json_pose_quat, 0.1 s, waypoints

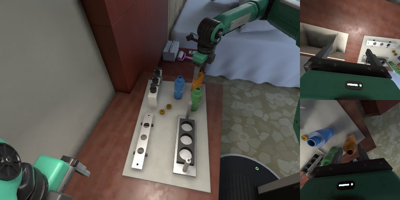R 418 -364 919, 1 0 -100, -47 -88 -1, 50. L 663 251 1062, 0 0 -100, 0 -100 0, 110. Camera 472 227 1414, 22 -59 -78, -96 -26 -7
{"right": {"position": [0.418, -0.364, 0.919], "rotation": [0.002, -0.970, 0.244, -0.003], "gripper": 0.050}, "left": {"position": [0.663, 0.251, 1.062], "rotation": [0.001, -1.000, -0.001, 0.001], "gripper": 0.110}}

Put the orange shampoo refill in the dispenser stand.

{"right": {"position": [0.418, -0.364, 0.920], "rotation": [-0.001, -0.970, 0.244, 0.001], "gripper": 0.000}, "left": {"position": [0.662, 0.251, 1.062]}}
